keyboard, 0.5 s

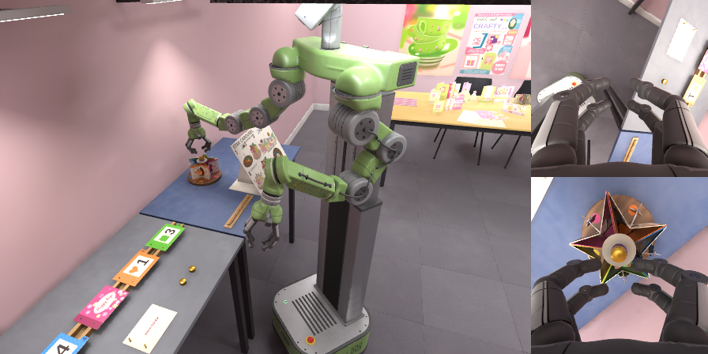R -403 796 1576, 0 100 -1, -92 0 -39, 37, tips 18 -29 133, 18 24 130, -18 23 130, -18 -23 130. L -54 705 746, -28 94 -16, -96 -28 4, 24, tips 19 20 147, 18 -20 146, -18 -20 146, -18 20 146. Base. Camera 952, -2 53 85, 100 4 0

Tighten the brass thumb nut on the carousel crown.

R> a1 f4 x5 thumb 0 4 -1 index 0 1 1 middle 0 1 1 ring 0 -1 1
